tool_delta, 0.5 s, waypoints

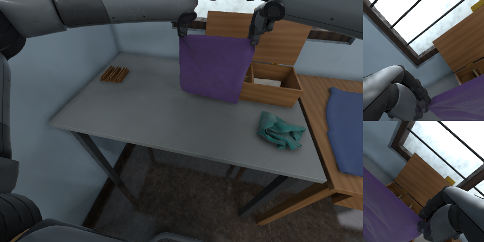R 234 221 537, 1 100 9, 13 -9 99, 0, tips 18 47 121, 24 58 125, 6 51 121, -14 43 56. L 5 216 594, -1 98 18, 0 18 -98, 0, tips 16 -46 121, 24 -54 124, 6 -48 121, -14 -43 57. Base. Head 12 49. Camera 509, 0 75 66, 100 0 0

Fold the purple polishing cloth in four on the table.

R500493517502500500500t502516492i499487495m500494497r500500500 L498509516495500502500t504482491i499513494m500506497r500500500 B500500500 E500499
